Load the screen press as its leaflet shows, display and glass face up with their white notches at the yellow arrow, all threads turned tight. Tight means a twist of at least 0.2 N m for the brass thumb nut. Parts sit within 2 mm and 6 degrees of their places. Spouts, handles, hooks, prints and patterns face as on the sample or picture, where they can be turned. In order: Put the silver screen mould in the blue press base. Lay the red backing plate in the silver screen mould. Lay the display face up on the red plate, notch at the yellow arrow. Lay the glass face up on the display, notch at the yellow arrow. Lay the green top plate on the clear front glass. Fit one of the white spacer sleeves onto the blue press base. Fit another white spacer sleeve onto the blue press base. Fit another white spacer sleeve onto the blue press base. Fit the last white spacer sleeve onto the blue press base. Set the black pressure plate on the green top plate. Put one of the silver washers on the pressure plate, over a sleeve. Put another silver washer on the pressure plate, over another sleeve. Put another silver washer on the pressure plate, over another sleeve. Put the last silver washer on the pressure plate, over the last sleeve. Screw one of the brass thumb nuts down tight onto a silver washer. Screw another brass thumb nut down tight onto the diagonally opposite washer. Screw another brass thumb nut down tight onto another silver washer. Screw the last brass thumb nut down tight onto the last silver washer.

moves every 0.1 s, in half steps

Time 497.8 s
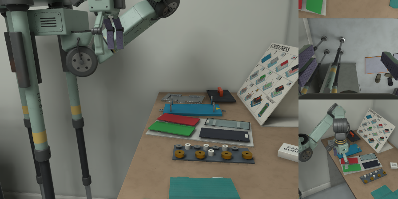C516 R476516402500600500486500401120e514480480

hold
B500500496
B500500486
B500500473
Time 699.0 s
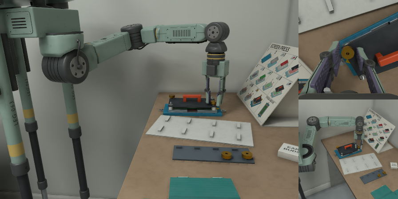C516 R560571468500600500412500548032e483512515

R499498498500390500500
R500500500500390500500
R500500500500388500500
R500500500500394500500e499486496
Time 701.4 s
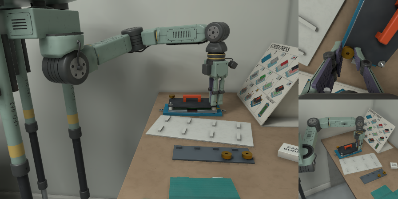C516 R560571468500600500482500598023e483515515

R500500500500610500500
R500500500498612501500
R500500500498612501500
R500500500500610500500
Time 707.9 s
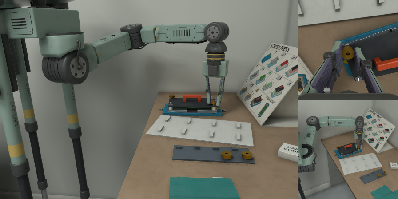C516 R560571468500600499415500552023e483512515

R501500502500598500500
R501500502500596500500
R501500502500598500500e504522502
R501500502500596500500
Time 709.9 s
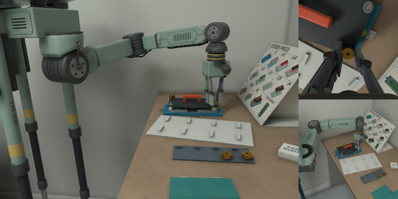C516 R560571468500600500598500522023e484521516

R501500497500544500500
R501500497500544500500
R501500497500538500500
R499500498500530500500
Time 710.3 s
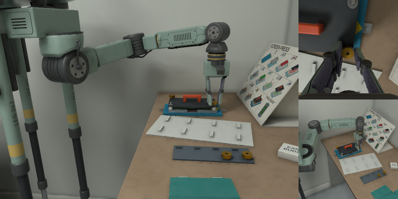C516 R560571468500600501600500493023e485521516

R500500500498516501500
hold
R500500500500502500500
hold
R500500500500506500500
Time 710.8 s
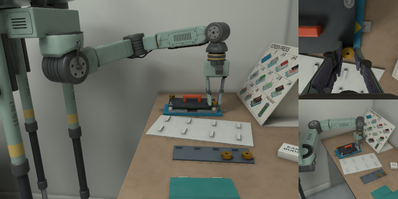C516 R560571468500600500599500488023e485521516

R500500500500526500500
R500500500500546500500
R500500500500548500500
R500500500500538500500
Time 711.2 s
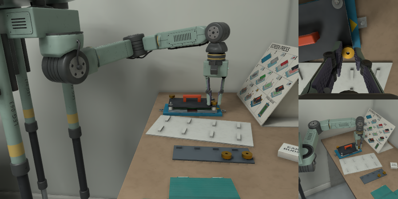C516 R560571467500600500593500463023e485522516

R501500502500522500500
R503500501
hold
hold
R500500500500500500500
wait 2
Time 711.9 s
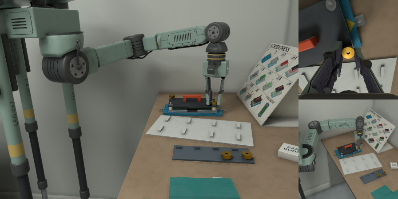C516 R560571467499600500589501455023e485522516

hold
R500500500500500500510
hold
hold
hold
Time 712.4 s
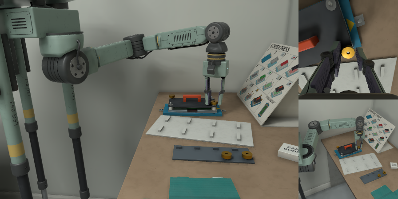C516 R560571467499600500589501455033e485522516

hold
hold
R500496500
R500488500
R496482491
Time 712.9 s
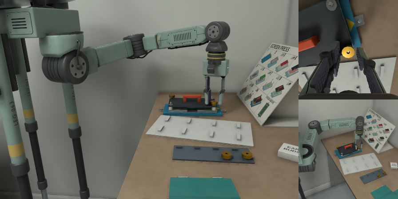C516 R560570467499600500589501455033e485521516

R483482475500496500500
R470486455500488500500
R459490433500472500500
R456494414500456500500
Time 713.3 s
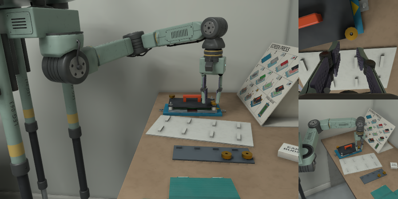C516 R554567458500600500594500465033e485519515

R461498401500440500500
R470502392500430500500
R482506389500424500500
R495506387498422501500
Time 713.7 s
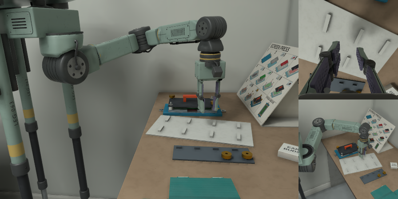C516 R548567438500600501600500507033e494514507

R506508389498420501500
R518510388500418500500
R528510392500418500500
R533510393499418498500
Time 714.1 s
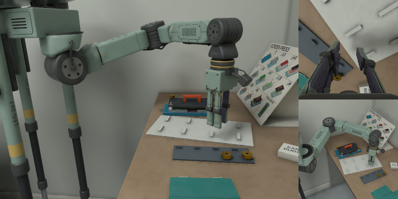C516 R551569411499600501573500568033e507510489

R537512402499424498500
R539514412499432498500
R537514426499442498500
R527510448499458498500
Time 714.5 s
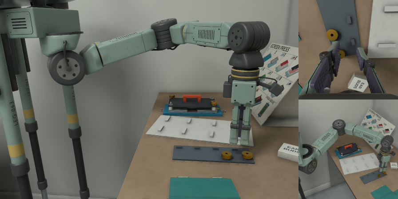C516 R559572391499600501530500595033e516509470

R518508466499470498500
R510508483499484498500
R505504494
hold
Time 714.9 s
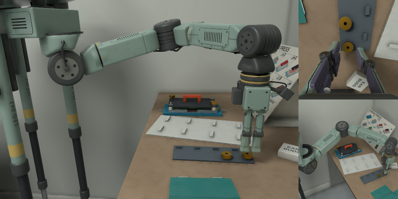C516 R561573386500600500516500599033e518510465

hold
R498508501
R498516501
R500524500e504518502
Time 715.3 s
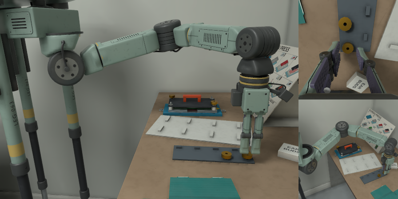C516 R561575386500600500516500599033e518511466

R500524500
R500522500
R500514500
R500506500
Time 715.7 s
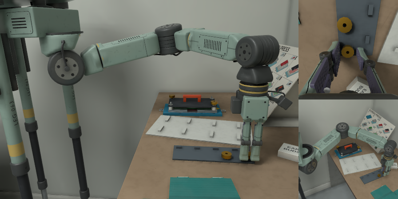C516 R561579386500600500516500599033e519514466

R500504500500500500485
hold
hold
hold
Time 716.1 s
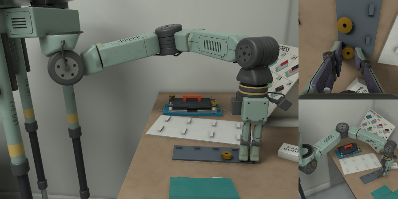C516 R561580386500600500516500599024e519514466

hold
hold
R500498500500500500491
R499488503500498500500
R500476510500492500500
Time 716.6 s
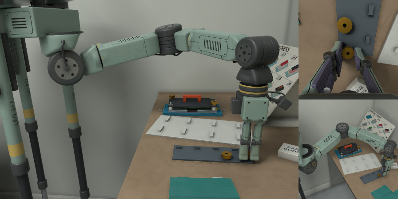C516 R561579386500600500515500599023e518513466

R500464529500478500500
R501458550500462500500
R501460577500444500500
R503464597501428502500
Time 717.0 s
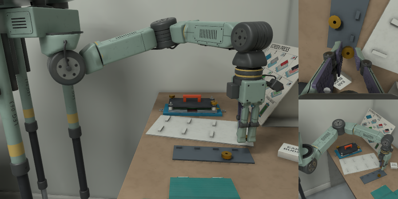C516 R561570397501600500487500599023e514508475

R503472607501420502500
R502478610500416500500
R502482613500414500500
R501486615501412502500
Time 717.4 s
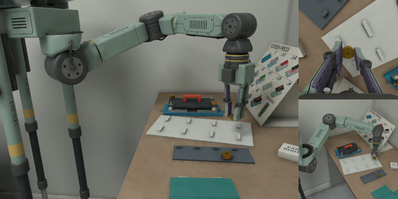C516 R562566418501600500438501578023e503501491

R502490617501412502500e452506564
R503494614501412502500e454520563
R503498614501412502500
R503496614500412500500
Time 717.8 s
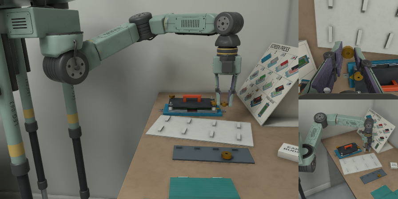C516 R562564447500600500401500514023e492502504

R503498614500412500500
R502502613501414502500
R502506610501416502500
R503506607502420499500
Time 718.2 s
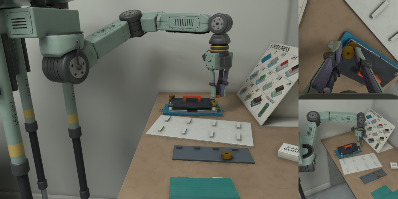C516 R563564471499600499413499450023e482499511

R502508591502434499500
R501510569500450500500
R501510548500464500500
R501510526503478501500
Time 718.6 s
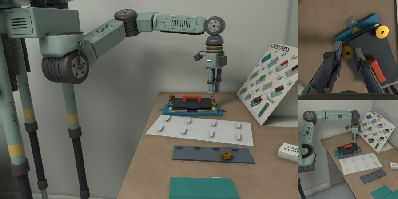C516 R563566488500600499440499420023e477498514

R501506509503490501500
R501502502
hold
hold
R499502498
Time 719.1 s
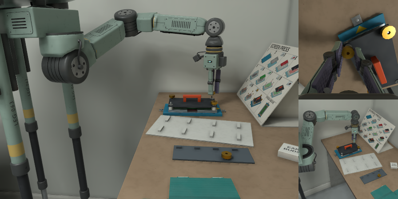C516 R563567489500600500444500417023e477498514

R499506498
R498508501
R498508501
R500508500
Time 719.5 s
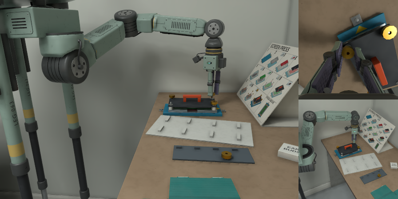C516 R563568489500600500444500417023e477499515

R500508500
R500508500
R500508500
hold
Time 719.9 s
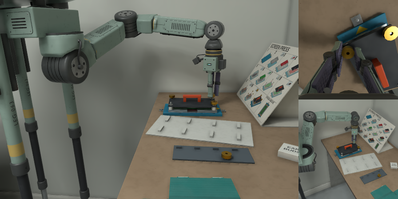C516 R563570489500600500444500417023e477499515

hold
R500504500500524500500
R500502500500554500500e498520508
R500502500500582500500
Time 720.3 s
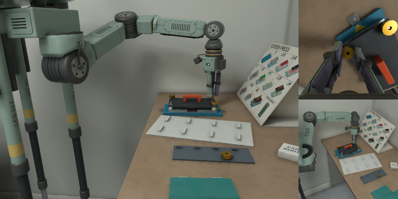C516 R563570489500600500429500429023e477501515

R500502500498600501500
R500502500498608501500
R500502500499610498500
R500502500499614498500
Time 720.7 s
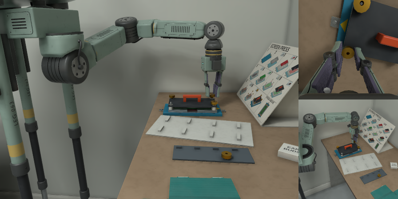C516 R563570489500600500400500500023e477506517

R500502500500612500500
R500502500500612500500
R500502500500612500500
R500502500500614500500
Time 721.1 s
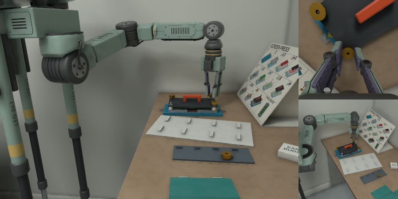C516 R563570489500600500432500574023e477510518

R500502500498612501500
R501502502498610501500
R500502500500612500500
R500502500500612500500
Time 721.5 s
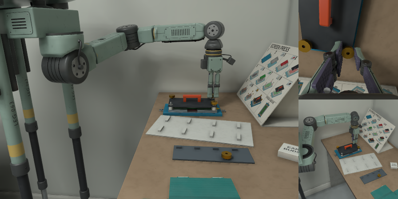C516 R563570489500600500509500600023e478513519

R502502499500612500500
R502502499500610500500
R502502499500612500500
R502502499500612500500
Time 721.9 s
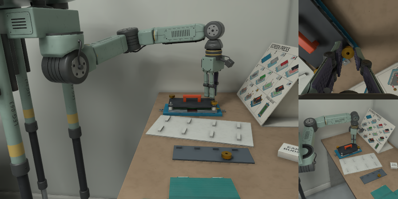C516 R563570489500600500580500560023e478516519

R502502499500612500500
R502502499500612500500
R502502499500610500500
R502502499500612500500
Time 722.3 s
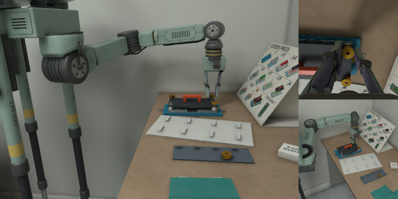C516 R563570489500600500598500480023e478518519

R500502500500612500500
R500502500500612500500
R500502500500610500500
R500502500500610500500
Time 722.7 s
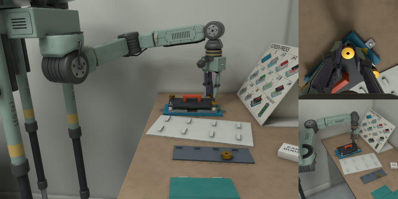C516 R563570489500600500551500414023e479520519

R500502500500606500500
R500502500500588500500
R500502500500566500510e504512499
R500502500500536500509
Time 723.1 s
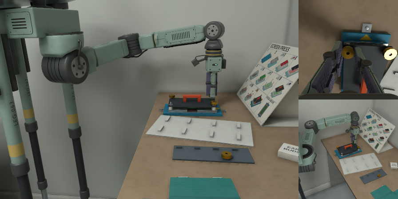C516 R563570489500600500486500401025e479522519

hold
hold
R500500500500496500500
R500500500500474500500
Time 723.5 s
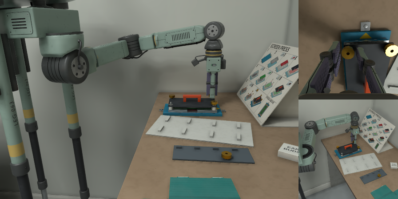C516 R563570489500600500482500402032e479522519

R500500500500448500500
R500500500500420500500
R502500499500398500500
R502500499500390500500
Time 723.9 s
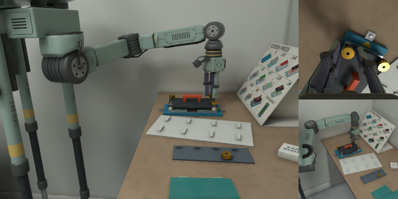C516 R563570489500600500538500407032e479521519

R500500500500392500500
R500500500500390500500
R501500502500390500500
R501500502500390500500
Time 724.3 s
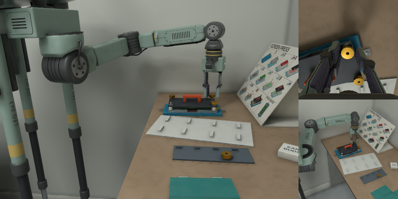C516 R563570489500600500594500465032e479519519

R500500500500390500500
R500500500500390500500
R499500503500390500500
R499500503500390500500e500498500
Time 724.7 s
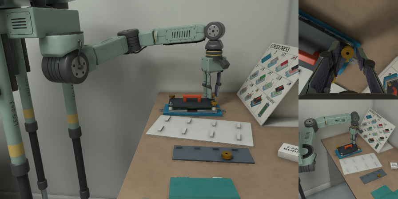C516 R563570489500600500589500546032e478516519

R500500500500390500500
R500500500500392500500
R498498501500388500500
R498500501500390500500
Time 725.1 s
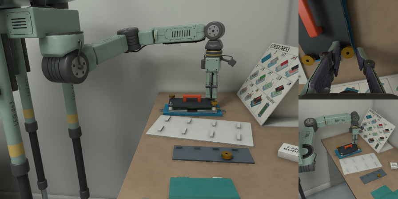C516 R563570489500600500536500593032e478515519

R498500501500388500500
R500500500500390500500
R499500498500390500500
R499500498500390500500
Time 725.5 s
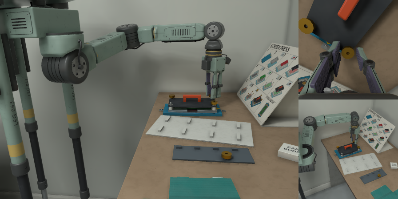C516 R563570489500600500445500584032e478511518

R500500500500390500500
R498500501500390500500
R500500500500390500500
R499498498500390500500
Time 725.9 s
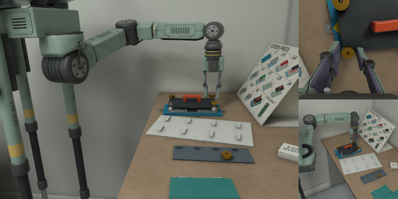C516 R563570489500600500401500515032e477507518

R499500498500392500500
R500500500500390500500
R500500500500392500500e503484493
R502500499500408500500
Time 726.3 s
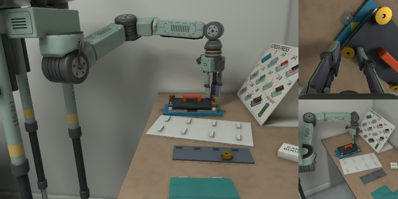C516 R563570489500600500422500438032e477503516

R499500498498436501500
R500498500500464500500
R500500500500488500500
hold
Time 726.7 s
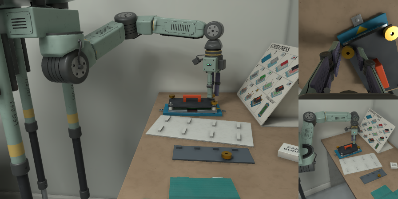C516 R563570489500600500444500417032e477501515

R500500500
R500500500500500500486
R500500500500502500500
R500500500500506500500
